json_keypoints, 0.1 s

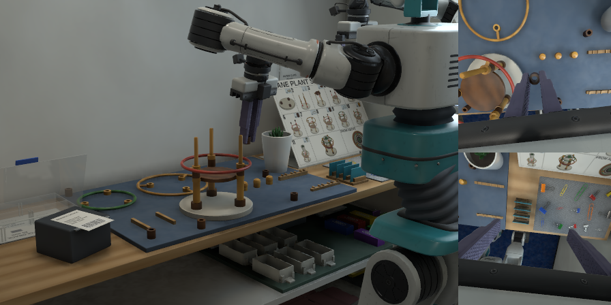R 435 -220 304, 0 0 -100, 0 -100 0, 128. L 450 189 174, 17 1 -98, 9 -100 0, 19. Base. Camera -804 1261 552, 75 -61 -25, -63 -78 0
{"right": {"points": [435.3, -220.3, 423.5, 435.3, -146.1, 303.7, 435.3, -294.1, 303.4]}, "left": {"points": [429.1, 187.9, 291.8, 451.8, 170.1, 173.7, 448.3, 208.5, 173.6]}, "base": [0.0, 0.0, 0.000]}

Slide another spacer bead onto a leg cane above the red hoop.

{"right": {"points": [435.3, -220.1, 423.6, 435.4, -146.1, 303.7, 435.4, -294.1, 303.6]}, "left": {"points": [435.5, 227.4, 325.0, 457.2, 218.6, 206.8, 455.7, 238.5, 206.8]}, "base": [-0.1, 0.0, 0.000]}
